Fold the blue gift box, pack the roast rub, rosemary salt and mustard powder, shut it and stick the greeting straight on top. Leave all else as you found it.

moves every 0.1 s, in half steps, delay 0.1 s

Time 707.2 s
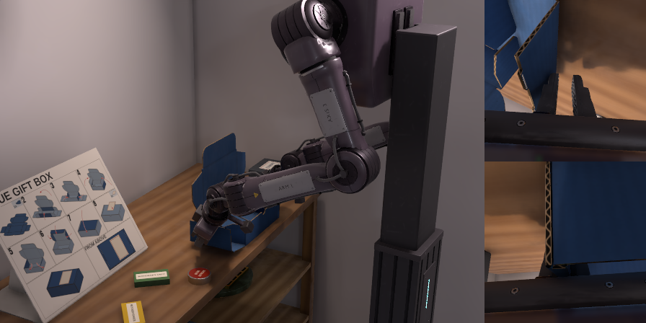C520 R505704712440574530455500411009e613623666 L473699644468579553458538417023e560619572

L508484542528492506500
L511490547527490504500
L514494548522492505497
L518492550509496503500
L524492551496498505500
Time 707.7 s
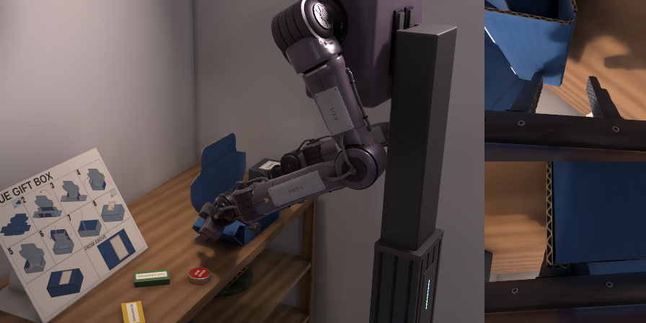C520 R505704713441574531454500411009e612623666 L476695655460562567463556426054e564619576

L525488550487500506500e515496512
L524488544481500507497e508496502
L517494530478500510500e499500498
L513502516479500511497e491502494
L506508506482500509500e492504498
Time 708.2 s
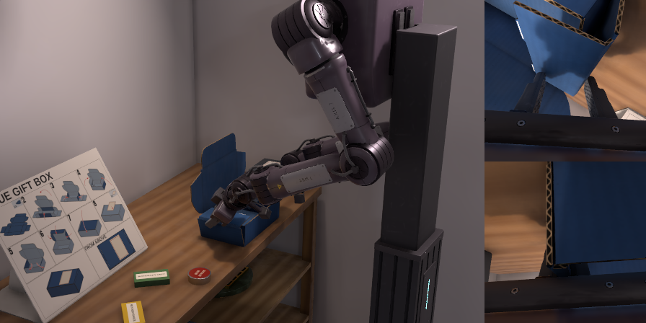C520 R505704712441574531454500411009e613623666 L481692667455567559460544420048e567618579

L503514501482500509497
L503516501481500507500
L503516501479500509497
L502516499476500511500e483510511
L502520499476500511497e473514506
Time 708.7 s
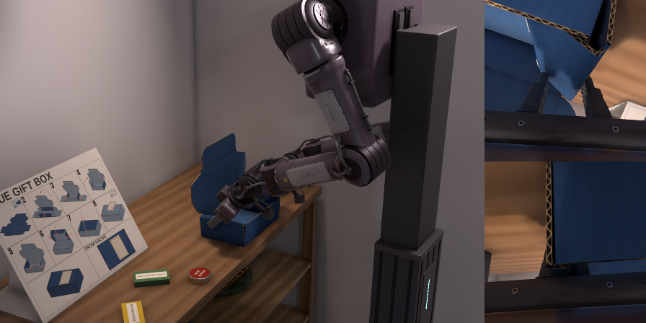C520 R505704712440574530455500411009e613623666 L482695668449572547456526414040e565619581

L498520497477500512500e475512514
L497522492475500514497
L497520492478500510500
L498518494483500506497
L500510496491498504500
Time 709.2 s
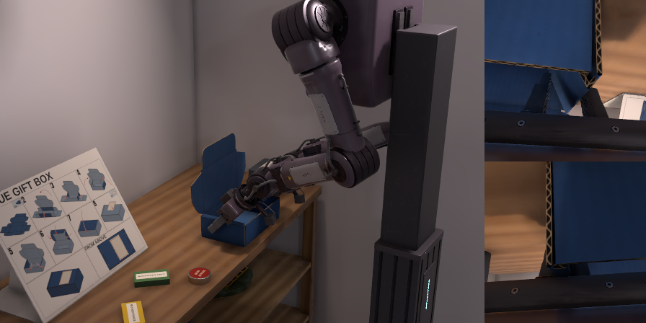C520 R505704712440574530455500411009e613622666 L481701667441574531455501411034e560621585

L501502497497498502497
hold
L499498498500500500497
hold
L499498498500500500497
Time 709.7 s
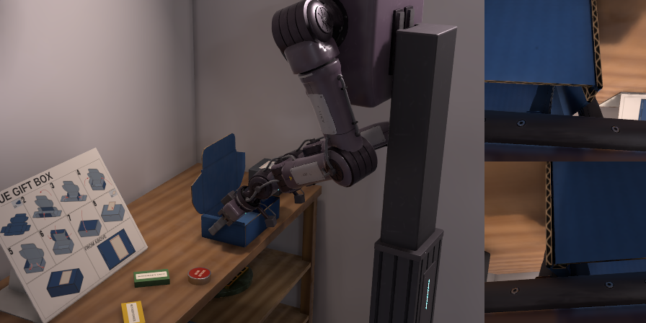C520 R505704712440574530455500411009e613622666 L481702667439574527455496411026e560622587

hold
L501500497500500500497
hold
L502500499500500500497
hold
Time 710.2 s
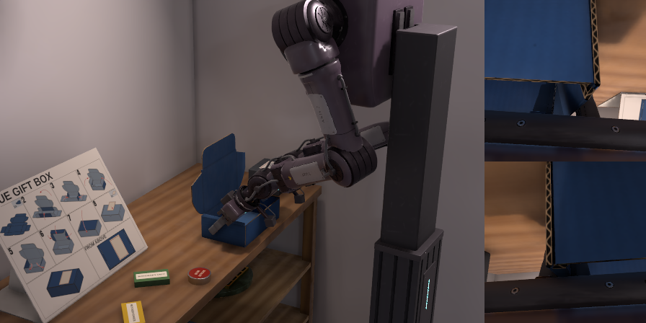C520 R505704712440574530455500411009e613622666 L481702667439575528455497411021e560622587

L500500500498500501497
hold
L500500500499498503497
hold
L502500499498498501497
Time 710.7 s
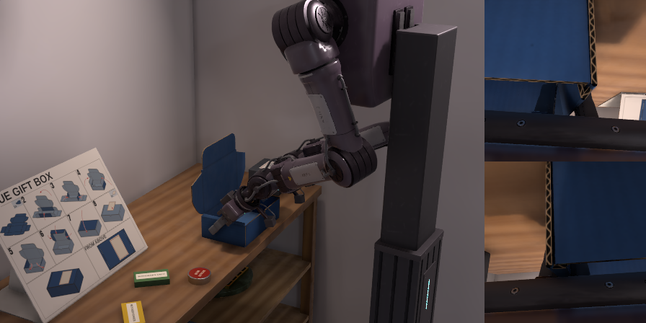C520 R505704712440574530455500411009e613622666 L481702667439574528455497411019e560622587

hold
L500500500498498501497
hold
L501500502498500501497
hold
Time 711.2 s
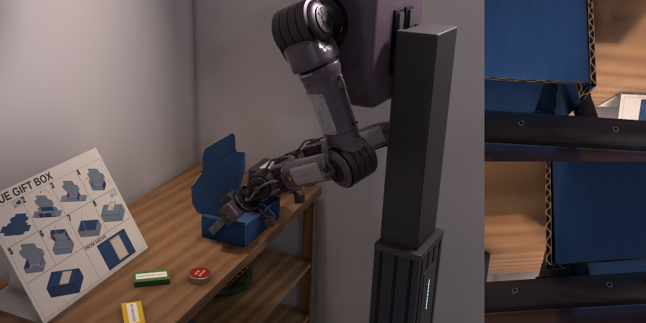C520 R505704712440574530455500411009e613622666 L481702666440574528455497411017e560622587

L501500502498498501495
L500498500502498499500
L502498499508498497500
L501496497513498494495
L498494497516500492495
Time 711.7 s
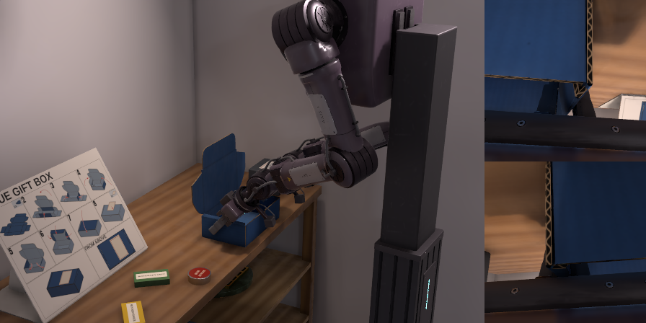C520 R505704712440574530455500411009e613622666 L481702666441574531455501411015e560622585

L498494497521500491500
L500496496521498491500
L500496496508498497496
L498496497495500503500
L499498498487500509500
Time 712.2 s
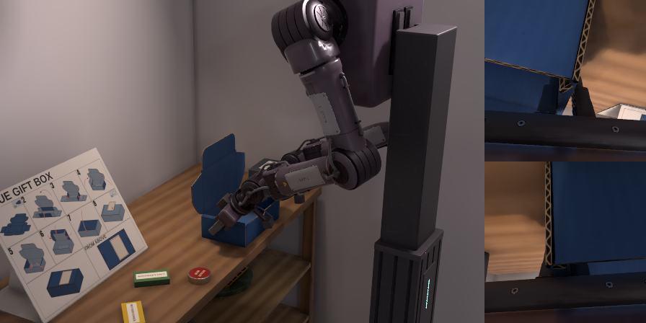C520 R505704712440574530455500411009e613622666 L481702666446574540456515412014e561621581

L500502496480500510496
L501504497484500508497
L501506497492500505497
L501508497
L501512497498500501497
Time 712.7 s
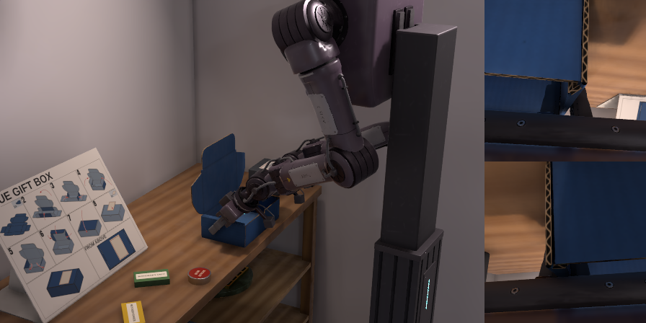C520 R505704712440574530455500411009e613622666 L481702665440574530455500411010e560621585

L501514497
hold
hold
hold
L501516497496498500500
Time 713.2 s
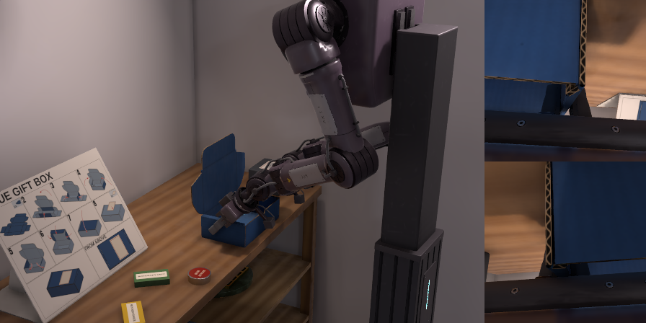C520 R505704712440574530455500411009e612622666 L481702665440574531455500411009e560622585

L501520497492498503500
L501528497489500505500e484508515
L500534496486498504500e475510516
L500540496486498504500e473512517
L500546496488498503508e475510521
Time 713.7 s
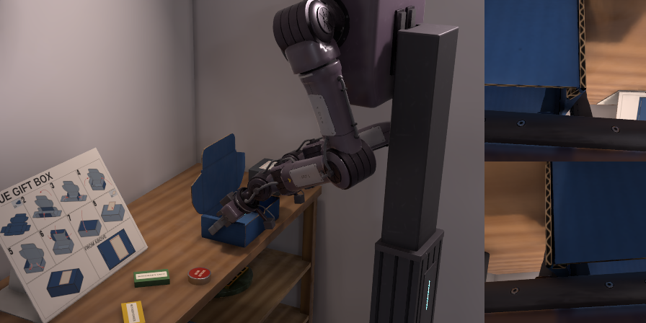C520 R505704712440574530455500411009e612623666 L480702665438573528454495411010e558622586

L501550494487496501508e480510525
L501552494e485508529
L501548494490496499508
L501538497495498503508
hold
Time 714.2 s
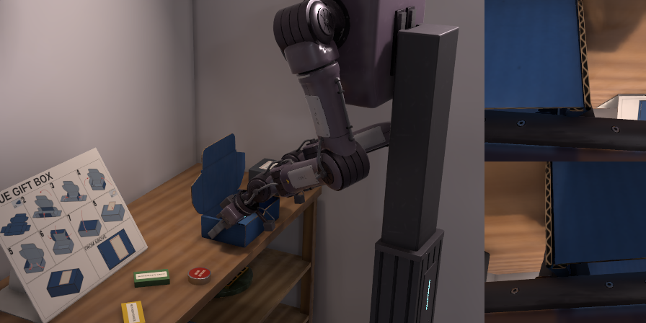C520 R505704712440574530455500411009e612623666 L481705665439575525454492411013e555623586

hold
L499524498503498505500
L500512500509498503500
L498502501513498501500
R502502499 L497496499513500501500
